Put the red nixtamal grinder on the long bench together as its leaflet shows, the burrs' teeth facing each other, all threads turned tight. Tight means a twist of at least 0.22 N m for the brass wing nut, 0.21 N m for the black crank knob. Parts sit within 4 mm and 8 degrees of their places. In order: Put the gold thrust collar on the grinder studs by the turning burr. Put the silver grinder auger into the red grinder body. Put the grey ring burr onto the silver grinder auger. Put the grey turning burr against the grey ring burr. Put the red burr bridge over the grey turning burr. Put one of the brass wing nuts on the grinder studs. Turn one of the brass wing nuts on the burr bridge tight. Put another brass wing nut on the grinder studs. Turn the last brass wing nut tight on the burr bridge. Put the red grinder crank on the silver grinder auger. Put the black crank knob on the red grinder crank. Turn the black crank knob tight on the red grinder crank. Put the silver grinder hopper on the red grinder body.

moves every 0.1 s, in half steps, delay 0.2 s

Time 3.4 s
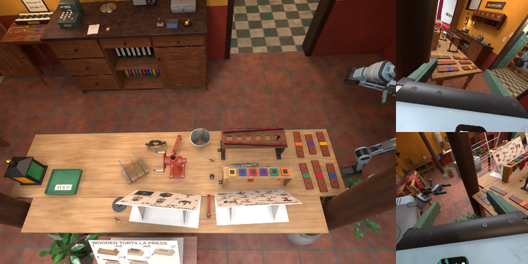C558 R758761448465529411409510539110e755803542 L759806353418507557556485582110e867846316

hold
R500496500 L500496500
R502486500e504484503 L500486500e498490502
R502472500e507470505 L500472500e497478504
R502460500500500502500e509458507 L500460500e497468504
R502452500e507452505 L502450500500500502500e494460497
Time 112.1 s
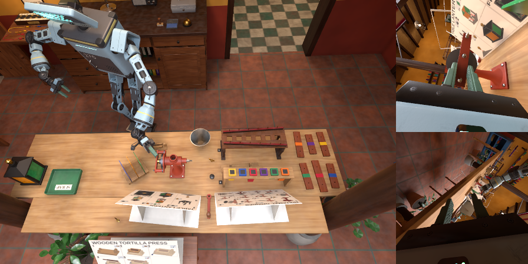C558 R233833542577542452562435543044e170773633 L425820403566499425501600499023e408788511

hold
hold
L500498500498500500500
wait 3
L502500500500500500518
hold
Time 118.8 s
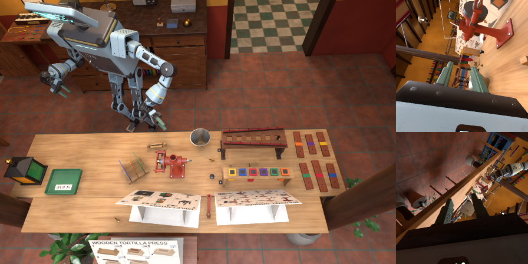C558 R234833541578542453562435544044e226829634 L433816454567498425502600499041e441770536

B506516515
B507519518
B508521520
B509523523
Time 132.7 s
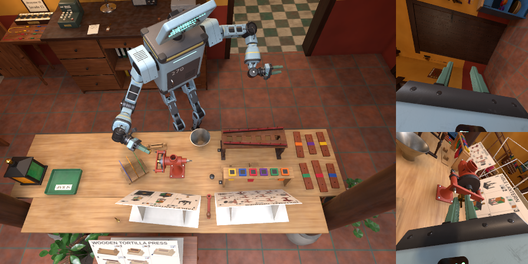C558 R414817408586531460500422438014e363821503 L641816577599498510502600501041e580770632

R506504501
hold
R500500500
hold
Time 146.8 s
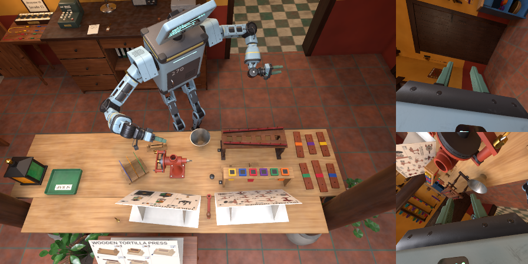C558 R440794416579561504450562561040e349785470 L641816577599498510502600501041e580770632

R527490506544534505500
R527490506544534505500
R525490506542532504500
R523490506540530504500
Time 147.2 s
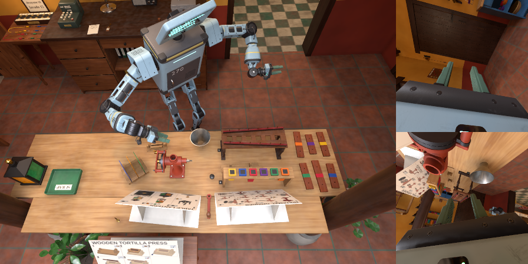C558 R446792417578563504467535588040e351782467 L641816577599498510502600501041e580771632

R519492505534526505500
R516494504524518504500
R510498503516510502500
R504498501508506501500
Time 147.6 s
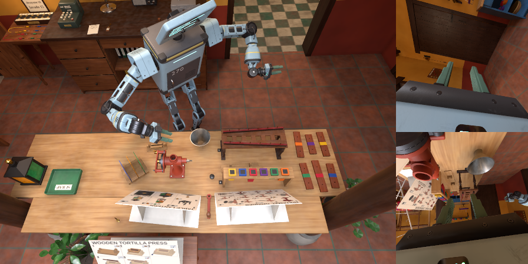C558 R451790418577564505488507599040e355781464 L641816577599498510502600501041e580770632

hold
R500500500
hold
hold
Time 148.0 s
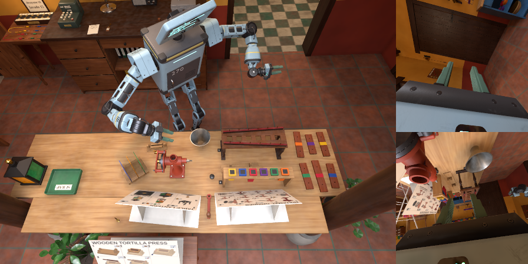C558 R452789419576565505493500600040e356780463 L641816577599498510502600501041e580770632

B500498500
B501494500
B502490501
B503485501
B503481501
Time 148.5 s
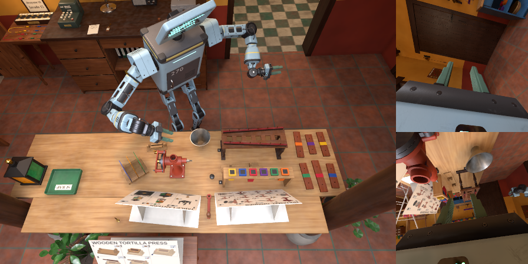C558 R451789418576565505493500600040e355780462 L641816576599498510502600501041e579770632

B504478501
B504475502
B505471502
B505468502
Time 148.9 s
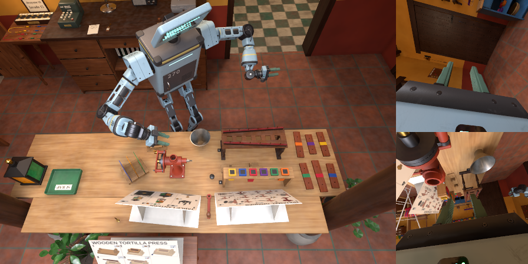C558 R445789412576565506492500600040e350780457 L634816571599498510502600501041e573770627

B505466502
B506465502
B506463502
B507462502
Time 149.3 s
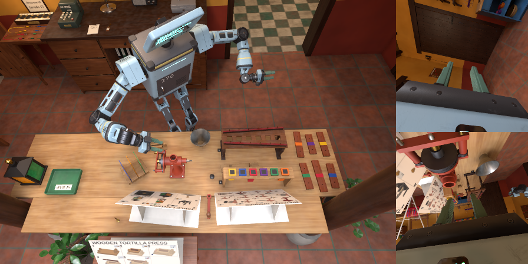C558 R436789402576565506492500600040e340780447 L624816562599498511502600501041e563770618

B507462502
B506462502
B506462502
B506463503
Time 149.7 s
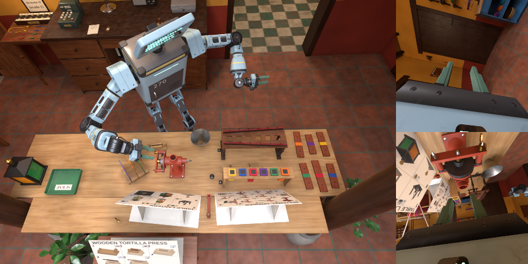C558 R425789390576564507491500600040e330780434 L612816551599498512502600501041e551770607

B506465502
B506467502
B505469502
B505472502
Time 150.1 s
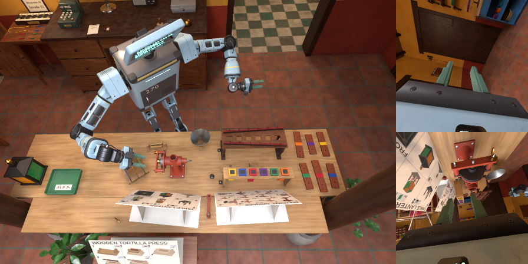C558 R415789379576564507491500600040e319780422 L601816542599498512502600501041e539770597

B504475501
B504478501
B503482501
B502486501
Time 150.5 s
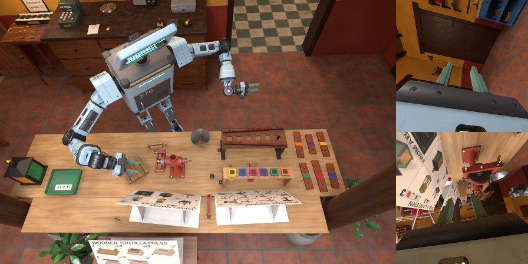C558 R407789370576564508490500599040e311780413 L592816534599498513502600501041e530770588

B501491501
B501495501
hold
hold
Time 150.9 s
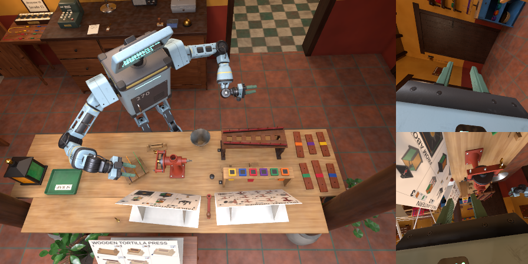C558 R404789366576564508490500599040e306780408 L588816531599498513502600501041e525770584

hold
hold
hold
hold
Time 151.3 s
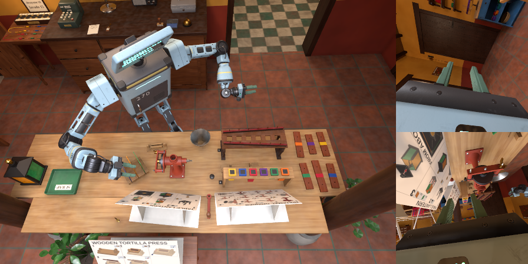C558 R404789366576565508490500599040e306780408 L589816531599498513502600501041e525770584

hold
R484500485500508500500
R467498467500516502500
R449498448501524504500
R435500434501530504500
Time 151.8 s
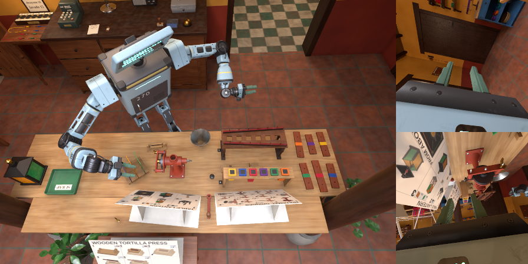C558 R403789365576564506492500600040e305780408 L589816531599498513502600501041e525770584

R428510428501534504500
R428522428501536504500
R432542431501534504500
R437558436501530504500e483502516
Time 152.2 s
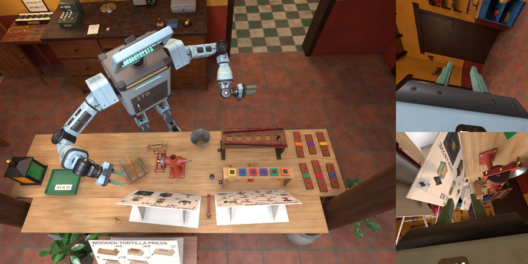C558 R390790352574567491513499599040e298774411 L588816531599498513502600501041e525770584

R444570443501526504500
R449576448501524504500
R453580452499522504500
R454586457499522504500
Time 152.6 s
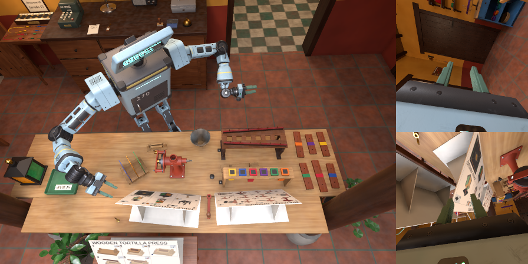C558 R376801339568569476535499594040e294773415 L588816531599498513502600501041e525771584

R456586457500522502500
R458586459500520502500
R461584462502518502500
R467578465502518502500
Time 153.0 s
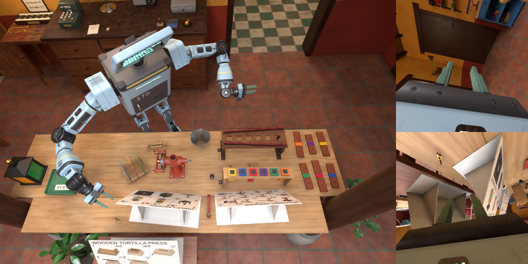C558 R366819329562571465549499587040e295779416 L588816531599498513502600501041e525770584

R484570473500512502500
R497562479498506502500
R504546486
R507530493
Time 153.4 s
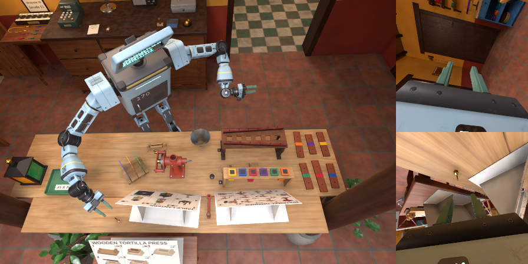C558 R359836322557572459559499581040e301787416 L588816531599498513502600501041e525770584

R507516497
R502510498
hold
hold
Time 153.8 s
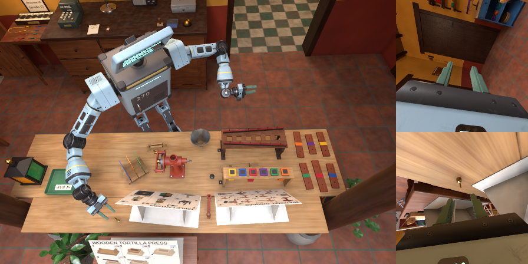C558 R360844320556572458560500580040e305791415 L588816531599498513502600501041e525770584

hold
R507518495502502500500
R514536490
R517546484
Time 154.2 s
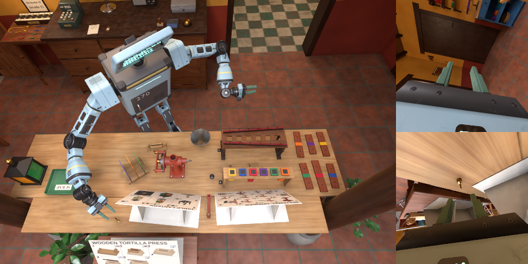C558 R360844320556572458560500580040e305792415 L588816531599498513502600501041e525770584

R515544484500502502500
R514542488
R511534492
R509528491
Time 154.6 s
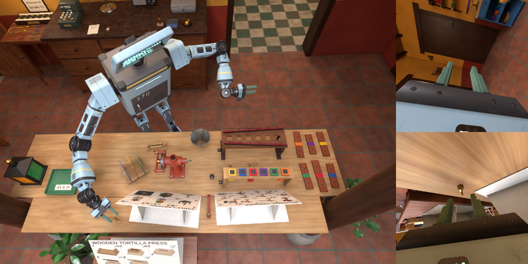C558 R363853317555572458561500579040e313796413 L588816531599498513502600501041e525771584

R509524493
R505514497
hold
R498500500
